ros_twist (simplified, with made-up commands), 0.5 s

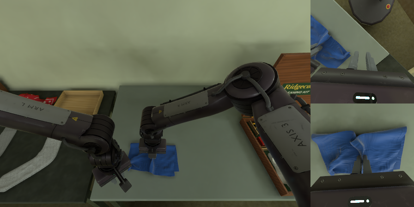R 438 12 23, -1 0 -100, -4 -100 0, 4. L 319 140 101, 0 0 -100, -60 80 0, 20. Base. Head 0 46. Camera 138 2 689, 69 0 -72, 0 -100 0

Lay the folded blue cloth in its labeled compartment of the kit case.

right_twist: {linear: {x: 0.000, y: -0.001, z: 0.082}, angular: {x: 0.00, y: 0.00, z: -0.01}}
right_gripper: {position: 0.000}
left_twist: {linear: {x: -0.001, y: 0.000, z: 0.001}, angular: {x: 0.00, y: 0.00, z: 0.00}}
left_gripper: {position: 0.020}
cmd_vel: {linear: {x: 0.000, y: 0.000}, angular: {z: 0.000}}
head: {pan: 0.00, tilt: 0.00}
